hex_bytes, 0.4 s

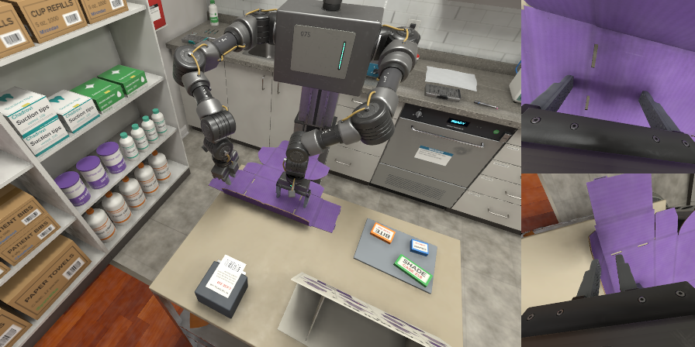R -108 778 721, 10 97 21, 42 -23 88, 25. L 134 880 701, 0 100 0, -90 0 44, 105. Base. Camera 895, 1 72 69, 100 -1 0

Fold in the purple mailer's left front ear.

87C6568847DA7FF801FFF8008008008008008000BA800800800
